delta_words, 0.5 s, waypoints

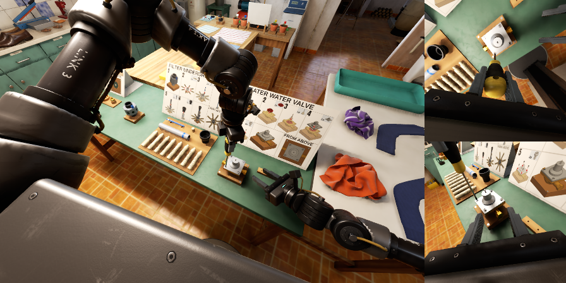R 189 573 282, -50 42 75, 83 0 55, 46. L 63 475 357, 0 100 0, 23 0 -97, 33. Base. Camera 706, 0 79 62, 100 0 0

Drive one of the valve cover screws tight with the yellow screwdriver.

R right 0 L left 1 down 2 near 3 cw 66 close 32 B500500500
